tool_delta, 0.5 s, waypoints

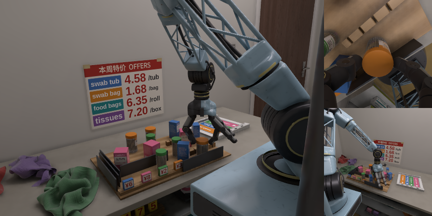R 150 405 910, 2 100 0, 99 -2 -15, 50, tips 0 -38 176, 30 123 158, 0 35 178, -30 123 158. Camera 499, -1 28 96, 100 4 0

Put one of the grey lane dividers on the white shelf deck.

R502502482500500500482t500510498i500487510m500484497r500487511
